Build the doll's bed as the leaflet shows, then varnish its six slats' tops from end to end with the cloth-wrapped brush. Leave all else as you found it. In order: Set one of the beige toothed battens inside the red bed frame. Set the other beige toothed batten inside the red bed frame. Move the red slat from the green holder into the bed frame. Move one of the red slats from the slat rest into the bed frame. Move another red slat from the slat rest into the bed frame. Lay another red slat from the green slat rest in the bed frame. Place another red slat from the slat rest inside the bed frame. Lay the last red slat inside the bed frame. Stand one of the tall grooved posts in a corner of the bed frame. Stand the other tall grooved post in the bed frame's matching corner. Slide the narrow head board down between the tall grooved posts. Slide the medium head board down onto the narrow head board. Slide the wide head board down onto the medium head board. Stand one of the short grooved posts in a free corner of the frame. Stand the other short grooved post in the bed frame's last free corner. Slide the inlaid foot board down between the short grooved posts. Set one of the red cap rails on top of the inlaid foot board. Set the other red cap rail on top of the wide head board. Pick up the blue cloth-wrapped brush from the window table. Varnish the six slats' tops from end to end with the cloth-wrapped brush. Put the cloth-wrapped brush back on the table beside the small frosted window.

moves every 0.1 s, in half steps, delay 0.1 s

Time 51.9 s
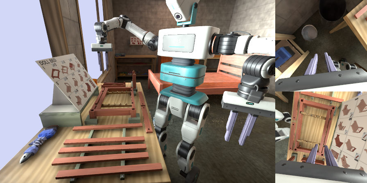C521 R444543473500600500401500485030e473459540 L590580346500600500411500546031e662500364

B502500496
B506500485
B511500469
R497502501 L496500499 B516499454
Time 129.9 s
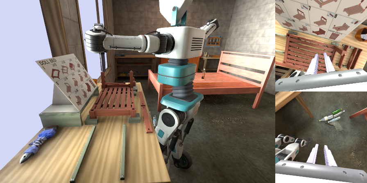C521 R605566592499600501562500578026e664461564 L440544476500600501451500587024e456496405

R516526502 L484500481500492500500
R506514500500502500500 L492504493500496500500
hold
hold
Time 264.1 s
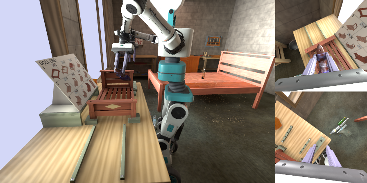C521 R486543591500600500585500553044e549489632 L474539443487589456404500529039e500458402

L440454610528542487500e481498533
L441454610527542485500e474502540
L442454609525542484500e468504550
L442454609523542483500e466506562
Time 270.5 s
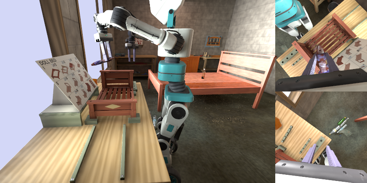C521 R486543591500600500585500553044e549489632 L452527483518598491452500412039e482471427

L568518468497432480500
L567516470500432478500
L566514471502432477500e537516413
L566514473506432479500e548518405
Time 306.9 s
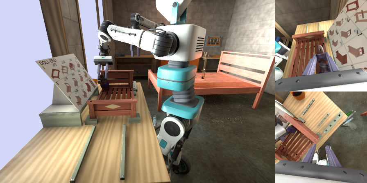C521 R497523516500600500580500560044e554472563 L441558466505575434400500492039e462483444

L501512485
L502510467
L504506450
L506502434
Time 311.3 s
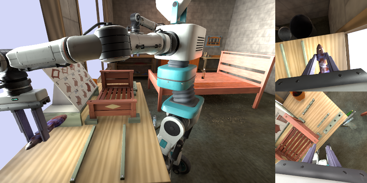C521 R497523516500600500580500560044e554472563 L416579342507600497401507492039e485499344

L416570541505500515500
L435564531504500512500
L465558519
L488552508
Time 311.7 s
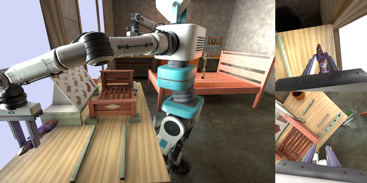C521 R497523516500600500580500560044e554472563 L399593349498600500400498493039e472503356

L497538503
L499524502
L499512502
hold
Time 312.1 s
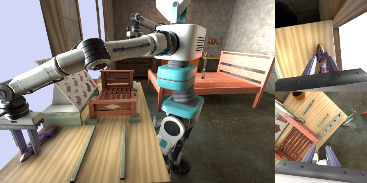C521 R497523516500600500580500560044e554472563 L397602350497600501400497493039e469507360

hold
L499502502
hold
hold
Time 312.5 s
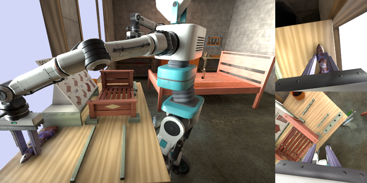C521 R497523516500600500580500560044e554472563 L397602350497600502400497493039e468507360

L500504500497500501523
hold
hold
hold
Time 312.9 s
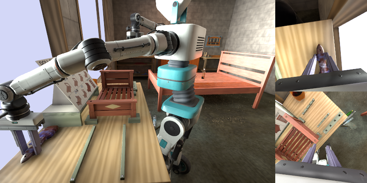C521 R497523516500600500580500560044e554472563 L397602351496600501400496493039e469507360

hold
L500498500500500500500
L500492500
L500476500
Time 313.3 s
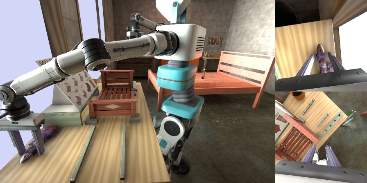C521 R497523516500600500580500560044e554472563 L397603351496600501400496493062e469507360

L500456500
L504438501
L512428507
L530420516
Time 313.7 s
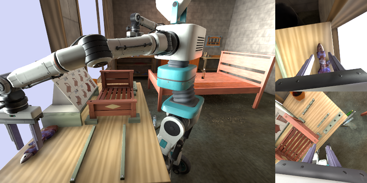C521 R497523516500600500580500560044e554472563 L397596351496600501400496493062e472503356

L546416526
L555418529
L556424532e553500462
L551434530e542504473
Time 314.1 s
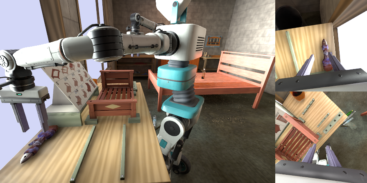C521 R497523516500600500580500560044e554472563 L405578355495600501400495493062e483499345

L542448524e530504482
L532474518e519500490
L521496512e510500495
Le503500499
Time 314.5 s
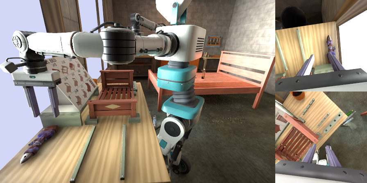C521 R497523516500600500580500560044e554473563 L415565360495600500400495493062e491500340

L504502501
hold
hold
hold
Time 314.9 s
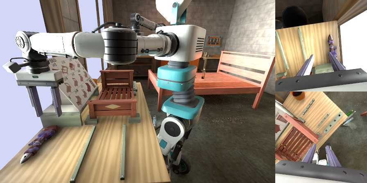C521 R497523516500600500580500560044e554473563 L417565362496600501400496493062e492500340

hold
hold
hold
hold
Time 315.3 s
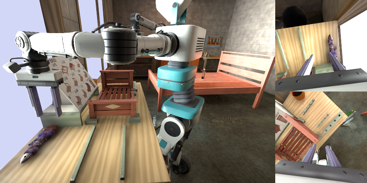C521 R497523516500600500580500560044e554473563 L417565362496600501400496493062e492500340

hold
hold
hold
hold
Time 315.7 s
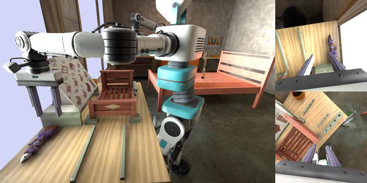C521 R497523516500600500580500560044e554473563 L417565362496600501400496493062e492500340

hold
hold
hold
hold
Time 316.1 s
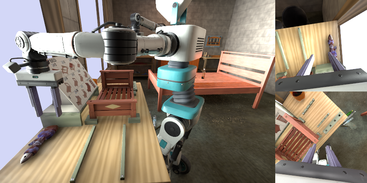C521 R497523516500600500580500560044e554473563 L417565362496600501400496493062e492500340

done
